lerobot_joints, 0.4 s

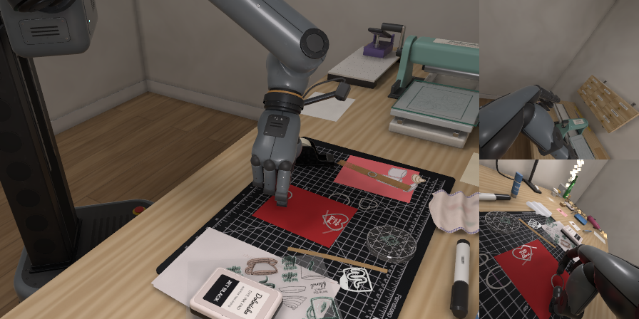R joints -66 146 14 70 -66 65 -60, 447 -593 20, 0 -2 -100, -52 -85 2, 13, tips 18 26 108, 26 65 109, 6 45 65, -13 42 58. L joints 80 63 -40 119 -129 74 -41, 557 -14 398, 51 -79 -34, -81 -57 9, 96, tips 17 13 122, 29 -106 124, 6 -107 125, -18 -107 121. Torso joints 524. Camera 276 -1144 445, 16 84 -52, 98 -20 -2
{"right_j1.pos": -66.1, "right_j2.pos": 146.2, "right_j3.pos": 13.7, "right_j4.pos": 69.8, "right_j5.pos": -65.9, "right_j6.pos": 65.0, "right_j7.pos": -59.9, "right_grip.pos": 13, "right_thumb_x.pos": 17.5, "right_thumb_y.pos": 26.0, "right_thumb_z.pos": 107.7, "right_index_x.pos": 25.6, "right_index_y.pos": 65.1, "right_index_z.pos": 108.9, "right_middle_x.pos": 5.6, "right_middle_y.pos": 45.0, "right_middle_z.pos": 65.4, "right_ring_x.pos": -13.4, "right_ring_y.pos": 42.0, "right_ring_z.pos": 58.2, "left_j1.pos": 79.7, "left_j2.pos": 62.6, "left_j3.pos": -40.3, "left_j4.pos": 119.5, "left_j5.pos": -129.1, "left_j6.pos": 73.7, "left_j7.pos": -40.6, "left_grip.pos": 100, "left_thumb_x.pos": 16.8, "left_thumb_y.pos": 12.6, "left_thumb_z.pos": 122.0, "left_index_x.pos": 29.1, "left_index_y.pos": -105.9, "left_index_z.pos": 123.5, "left_middle_x.pos": 5.6, "left_middle_y.pos": -106.9, "left_middle_z.pos": 124.6, "left_ring_x.pos": -18.0, "left_ring_y.pos": -107.0, "left_ring_z.pos": 121.0, "t1.pos": 524.3}

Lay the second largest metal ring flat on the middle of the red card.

{"right_j1.pos": -63.5, "right_j2.pos": 142.7, "right_j3.pos": 14.5, "right_j4.pos": 73.6, "right_j5.pos": -74.7, "right_j6.pos": 59.2, "right_j7.pos": -66.1, "right_grip.pos": 9, "right_thumb_x.pos": 17.7, "right_thumb_y.pos": 27.0, "right_thumb_z.pos": 106.2, "right_index_x.pos": 25.6, "right_index_y.pos": 61.7, "right_index_z.pos": 107.4, "right_middle_x.pos": 5.6, "right_middle_y.pos": 45.0, "right_middle_z.pos": 65.3, "right_ring_x.pos": -13.2, "right_ring_y.pos": 41.2, "right_ring_z.pos": 58.6, "left_j1.pos": 79.7, "left_j2.pos": 62.6, "left_j3.pos": -40.3, "left_j4.pos": 119.4, "left_j5.pos": -129.1, "left_j6.pos": 73.6, "left_j7.pos": -40.7, "left_grip.pos": 100, "left_thumb_x.pos": 16.8, "left_thumb_y.pos": 12.6, "left_thumb_z.pos": 122.0, "left_index_x.pos": 29.1, "left_index_y.pos": -105.9, "left_index_z.pos": 123.5, "left_middle_x.pos": 5.6, "left_middle_y.pos": -106.9, "left_middle_z.pos": 124.6, "left_ring_x.pos": -18.0, "left_ring_y.pos": -107.0, "left_ring_z.pos": 121.0, "t1.pos": 524.3}
